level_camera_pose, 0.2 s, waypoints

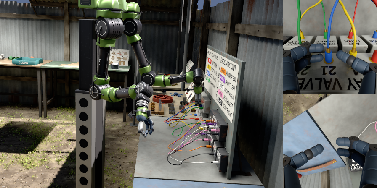R 55 573 1434, 24 96 -10, 41 0 91, 24, tips 0 -21 129, 12 20 131, -12 20 130. L 430 572 2066, 9 100 -1, 15 0 99, 24, tips 0 21 129, 12 -20 131, -12 -20 131. Base. Camera 766, 1 24 97, 100 -5 0
R514643609524596490541500591024t500500500i500500500m500500500 L607643766509600499515500599024t500500500i500500500m500500500 B500500500

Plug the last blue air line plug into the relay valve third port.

R514643609524596490541499591024 L598637773512599498513500599024m500499500
